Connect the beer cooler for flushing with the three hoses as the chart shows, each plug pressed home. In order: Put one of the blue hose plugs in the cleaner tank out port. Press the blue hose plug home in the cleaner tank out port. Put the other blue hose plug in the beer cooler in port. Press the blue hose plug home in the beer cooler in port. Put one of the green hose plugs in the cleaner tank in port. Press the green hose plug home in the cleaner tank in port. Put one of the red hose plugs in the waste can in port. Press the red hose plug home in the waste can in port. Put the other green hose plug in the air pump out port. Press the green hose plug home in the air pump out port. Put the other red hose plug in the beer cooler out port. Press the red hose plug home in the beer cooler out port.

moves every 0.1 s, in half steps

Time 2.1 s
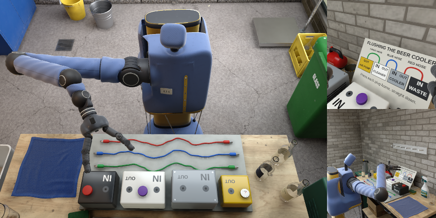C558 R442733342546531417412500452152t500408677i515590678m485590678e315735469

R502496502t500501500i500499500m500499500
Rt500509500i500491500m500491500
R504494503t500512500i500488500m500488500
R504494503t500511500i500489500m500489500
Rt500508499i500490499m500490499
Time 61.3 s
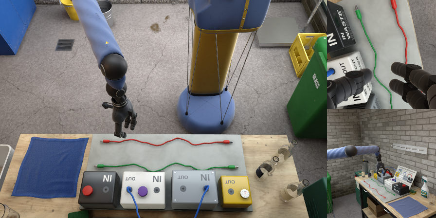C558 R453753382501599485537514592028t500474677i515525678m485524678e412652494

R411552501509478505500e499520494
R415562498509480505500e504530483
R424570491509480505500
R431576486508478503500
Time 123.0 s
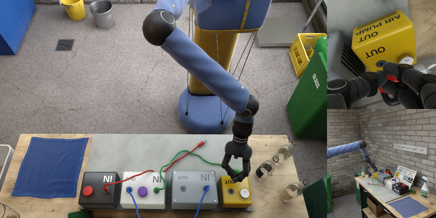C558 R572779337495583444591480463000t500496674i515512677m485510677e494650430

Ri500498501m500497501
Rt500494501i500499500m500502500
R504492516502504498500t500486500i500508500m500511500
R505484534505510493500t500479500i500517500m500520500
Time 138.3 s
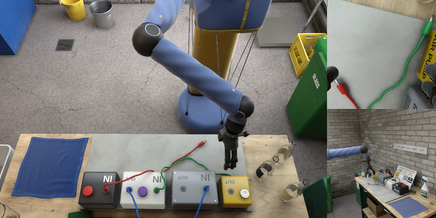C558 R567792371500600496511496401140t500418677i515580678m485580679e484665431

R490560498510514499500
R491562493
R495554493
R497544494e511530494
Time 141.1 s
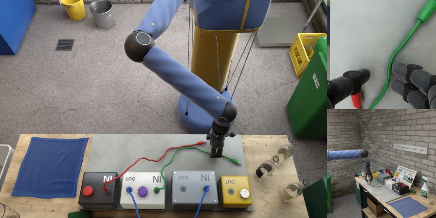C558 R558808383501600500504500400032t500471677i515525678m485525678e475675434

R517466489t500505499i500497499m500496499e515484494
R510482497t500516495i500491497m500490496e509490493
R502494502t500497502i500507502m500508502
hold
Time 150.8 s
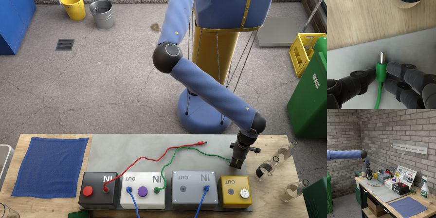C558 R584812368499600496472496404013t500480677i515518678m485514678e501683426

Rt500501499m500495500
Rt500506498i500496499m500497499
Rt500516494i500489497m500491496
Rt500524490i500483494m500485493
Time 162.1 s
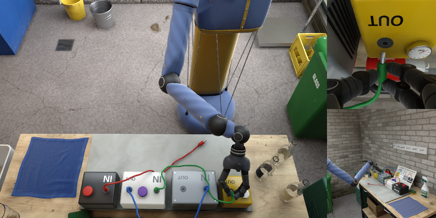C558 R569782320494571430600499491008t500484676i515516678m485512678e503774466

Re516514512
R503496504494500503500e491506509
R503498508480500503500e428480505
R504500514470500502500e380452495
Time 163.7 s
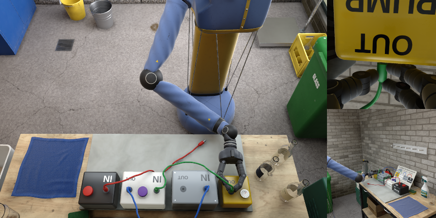C558 R570786328491503400600499491007t500485676i515516678m485512678e479753458

R504508501t500525487i500480491m500479490
R504508501t500523489i500482492m500481491e506502497
R500510502t500524488i500480491m500480490
R500512500t500527486i500478490m500477489
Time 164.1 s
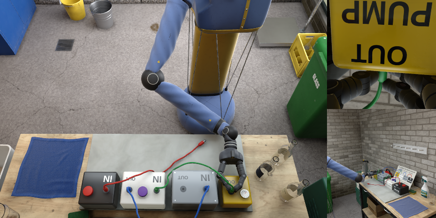C558 R571788328491502400600499491008t500484676i515516678m485512678e481754457

R500514500t500530483i500475488m500475487
R500516500t500532482i500474488m500474486
hold
Rt500531483
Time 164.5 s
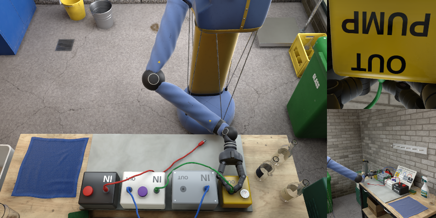C558 R571789328491502400600499490007t500485675i515516678m485512678e482755458

hold
hold
R504498501t500529484i500475489m500475488
R507492503t500518492i500485494m500486493
R506492501t500501499i500498499m500502498
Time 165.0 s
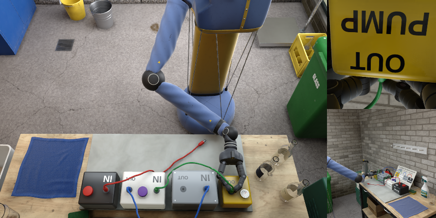C558 R571789328490502401600499490008t500484676i515516678m485513678e482755457

Rt500493501i500505500m500509500
R505492503t500492501i500505500m500509500
R504492501502500500500t500492501i500505500m500509501
R502492502516500500500t500496500i500503500m500503500
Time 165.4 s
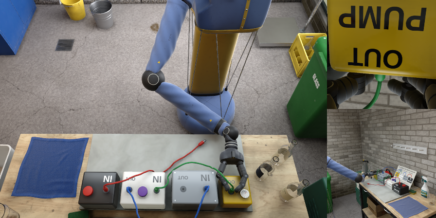C558 R572789328490505401600499490023t500476677i515522678m485522678e482755457

R500490502531498502500t500499500i500501500
R498488502537498503500t500501500
R501488504539498504500i500499500
R500488502539496506500t500501500
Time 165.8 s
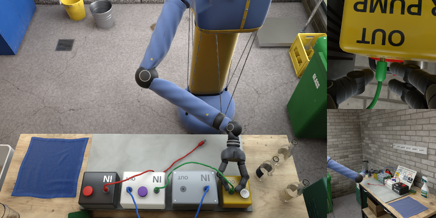C558 R571788328490527404600503491023t500476677i515522678m485522678e474752459

R502486502537494507500
R500488502535494507500
R498488500533492507500
R498490500534490509500
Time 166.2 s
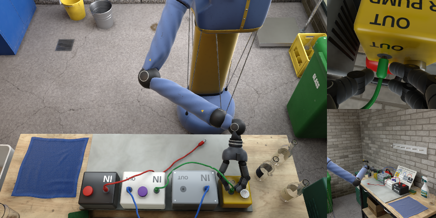C558 R571786328492553416599512498023t500477676i515521678m485522678e476762467

R500492500534490509500
R500490498534490509500
R500490498532490509500e628552503
R500490498532490509500e634532490
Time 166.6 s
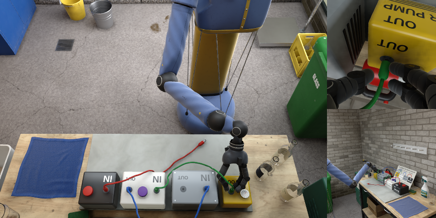C558 R570785328494572431598517510023t500477676i515521678m485522678e499778471

R500488498532490509500
R502490498532488509500
R503488495532486509500
R503488495532484509500
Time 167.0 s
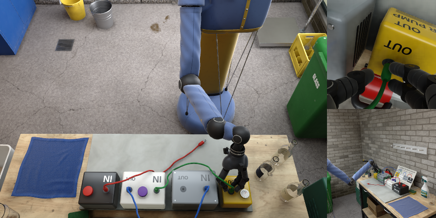C558 R569785327496586449595519525023t500477676i515521678m485522678e530781468

R506490499521488507500
hold
hold
hold
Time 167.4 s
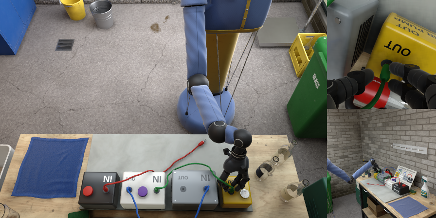C558 R569784327496589454594519529023t500477676i515521678m485522678e541778465

hold
Rt500501500
R504494501
R504494501
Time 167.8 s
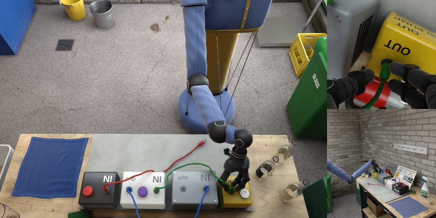C558 R569784327496589454594519529022t500477676i515521678m485522678e541777465

R504494501
Rt500499500
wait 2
R504496499t500503500i500499500m500498500
R506496497t500511497i500493498m500492498
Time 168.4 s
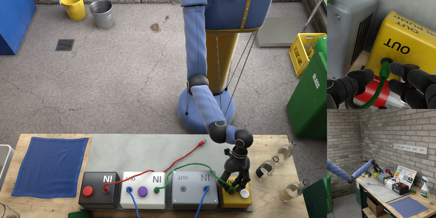C558 R570784327496589454594519529020t500478676i515521678m485521678e541777465

Rt500505500i500496500m500496500
Rt500504501i500496501m500496501
R502496502t500501501i500498501m500498501
Rt500504500i500496500m500496500
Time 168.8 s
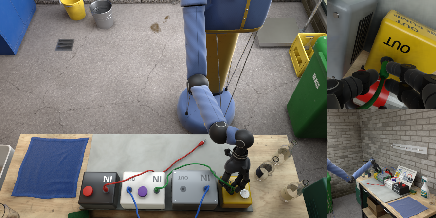C558 R570784326496589454594519529009t500484676i515516678m485516678e541777464

Rt500505500i500495500m500495500
Ri500495500m500495500
Rt500504500i500501500m500495500
Rt500499500m500495500
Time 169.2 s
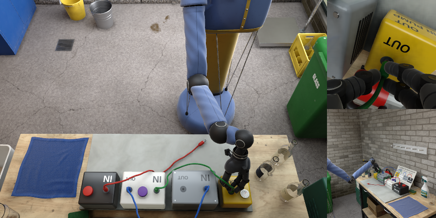C558 R570784326496589454594519529003t500487677i515514679m485512679e541777464

Rt500504499i500496499m500497499
R502498502t500506498i500494499m500495498
R502504502
R502510502
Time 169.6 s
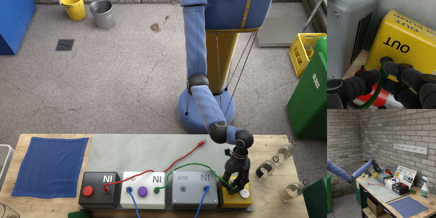C558 R570784326496589454594519529002t500488677i515512678m485511678e541777464

R502516502
R502522502
R502526502
R502532500t500506498
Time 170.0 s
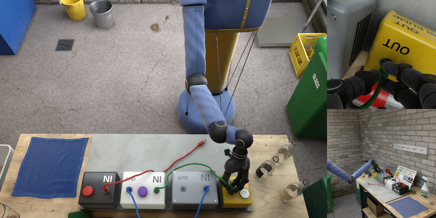C558 R570785327496589454594519529001t500488677i515512678m485510678e539777464

R502536500
R500532500
R502534500
hold
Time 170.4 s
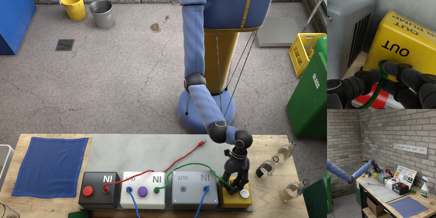C558 R570786327496588453594519529002t500487677i515512678m485510677e537777465

hold
R500518498
R500504498t500502499i500500499m500501500
R502498500t500494500i500507500m500509501
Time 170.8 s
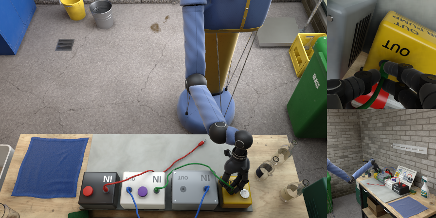C558 R570786326496589454594519529003t500487676i515513678m485511677e539777464

R502492502t500488500i500511500m500513501
R503490506t500487500i500512500m500514501
R502486514t500489500i500508500
R505486523t500493500i500503500m500504500
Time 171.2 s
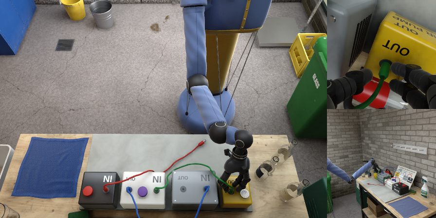C558 R570785327496589454594519529029t500473676i515524678m485525678e540778465

R506490527t500495500m500501500
R503496520
Rt500499500
Rt500501500
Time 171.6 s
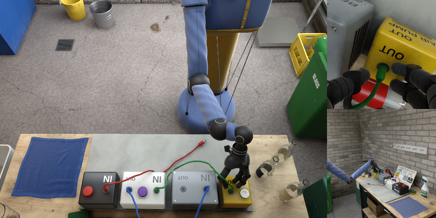C558 R570784330496589454594519529032t500470677i515524678m485525678e543780468

Rt500502500
Rt500502500
Rt500502500
R503496504t500502500
R503498506t500502500
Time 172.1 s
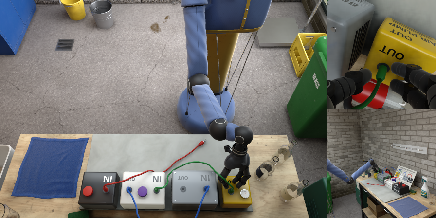C558 R570784331496589454594519529029t500473676i515524678m485525678e543780467

R503498504
hold
hold
hold
R504490526
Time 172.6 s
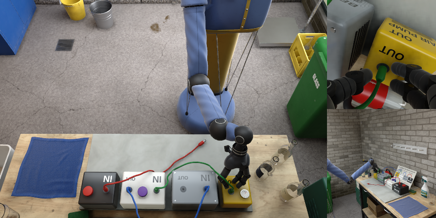C558 R570784331496589454594519529028t500474676i515524678m485525678e543780468

R503482550496502499500
R503478560485506494500
R497478561474510490500
R493478562468510487500
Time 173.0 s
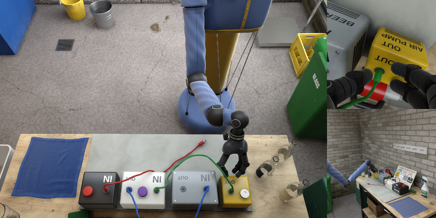C558 R570780343498582443596517522028t500475676i515524678m485525678e541789479

R491476560468510487500
R490480552472508486500
R490482544476506485500
R492484540478504487500e363500542
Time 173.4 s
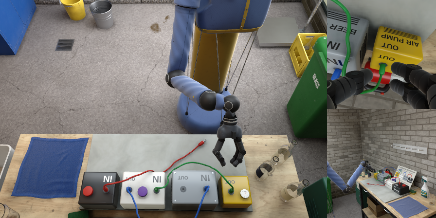C558 R568775354501569427599511512028t500474676i515524678m485525678e512795490

R489486538478504489500e362490540
R489488538478504487500e358476535
R487488536478502487500e356460527
R485492535480502487500e360448525
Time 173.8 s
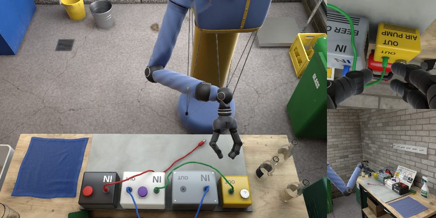C558 R565773362504557418600504508028t500474676i515524678m485525678e481790497

R485496533480502489500e378446520
R491496522e427466515
R499498510e477492509
Re499504508
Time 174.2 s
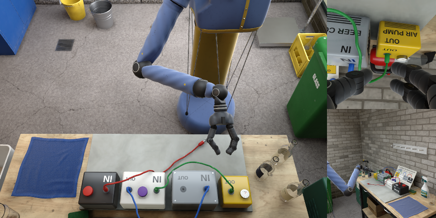C558 R563772365506551414600500507028t500474676i515524678m485525678e464782499

hold
hold
Re485490496
Re471472484
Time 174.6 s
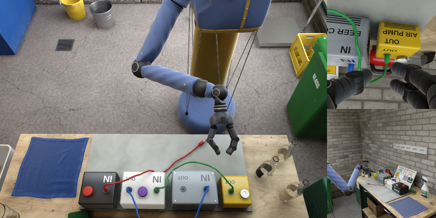C558 R563773365506550414600500507028t500474676i515524678m485525678e463780498

Re467464479
R502498502500500498500e471466482
Re475468483
Re477468481
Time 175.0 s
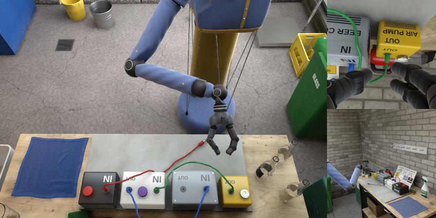C558 R563773365506550414600500507028t500474676i515524678m485525678e455770492

Re477466481
Re479466481
Re481464481
R504498501e481462481
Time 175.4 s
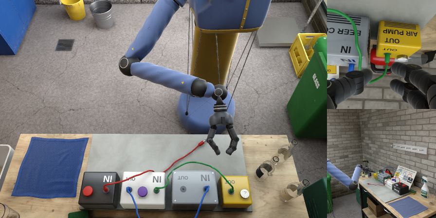C558 R563773365506550414600500507028t500474676i515524678m485525678e449760487

Re483462478
Re481460479
Re483460478
Re485458480
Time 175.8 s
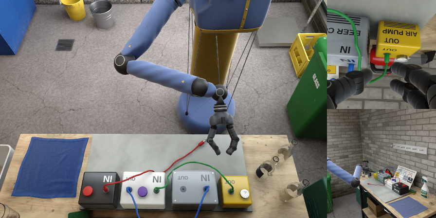C558 R563773365506550414600500507028t500474676i515524678m485525678e445750481

Re485456480
Re487454478
Re487454478
Re489454477
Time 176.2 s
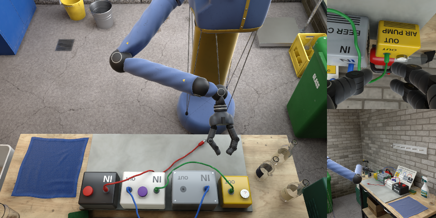C558 R563773365506550414600500507028t500474676i515524678m485525678e442739475

Re491454477
Re493452477
Re493452479
Re495452479
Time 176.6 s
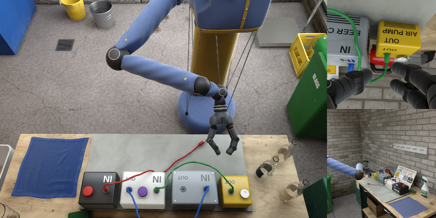C558 R563773365506550414600500507028t500474676i515524678m485525678e441728470

Re497450478
R502496502e497448478
Re499448478
Re501448478
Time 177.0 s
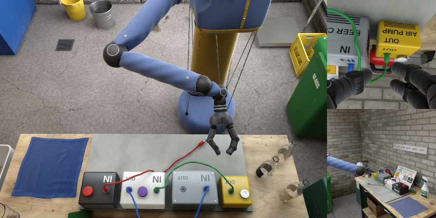C558 R563773365506550414600500507028t500474676i515524678m485525678e440717464

Re503448477
Re505448479
Re505446479
Re507446479
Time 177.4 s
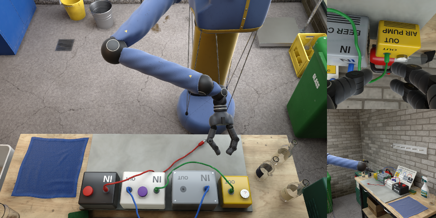C558 R563773365506550414600500507028t500474676i515524678m485525678e442705459

Re511446478
Re511444478
Re513444480
Re515444480
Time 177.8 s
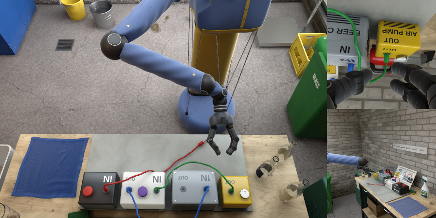C558 R563773365506550414600500507028t500474676i515524678m485525678e445693454

Re515450482
hold
hold
hold
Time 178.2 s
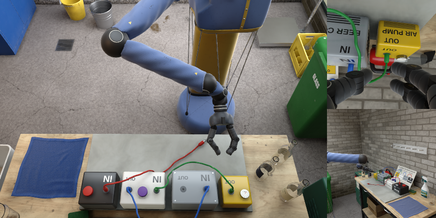C558 R563773365506550414600500507028t500474676i515524678m485525678e447686452

hold
hold
R498500514511506492500e493516505
R490504526522512483500
